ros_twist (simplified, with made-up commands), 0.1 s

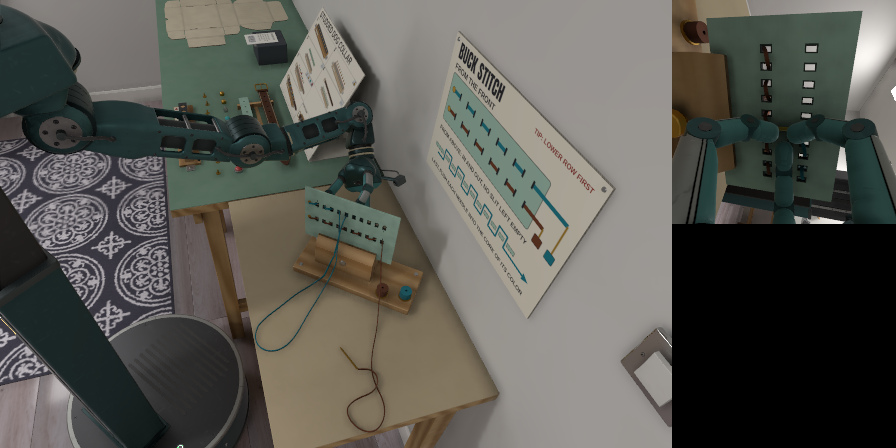R 396 -401 164, -90 -39 -17, -33 41 85, 11, tips 0 -15 136, 11 6 136, -12 7 136. Base. Camera -194 -753 889, 56 37 -74, 59 -81 4

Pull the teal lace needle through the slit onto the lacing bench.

twist: {linear: {x: -0.043, y: -0.021, z: -0.001}, angular: {x: 0.03, y: 0.01, z: -0.15}}
gripper: {position: 0.017}
thumb: {thumb_x: 0.000, thumb_y: 0.000, thumb_z: 0.000}
index: {index_x: 0.000, index_y: 0.000, index_z: 0.000}
middle: {middle_x: 0.000, middle_y: 0.000, middle_z: 0.000}
cmd_vel: {linear: {x: 0.000, y: 0.000}, angular: {z: 0.00}}
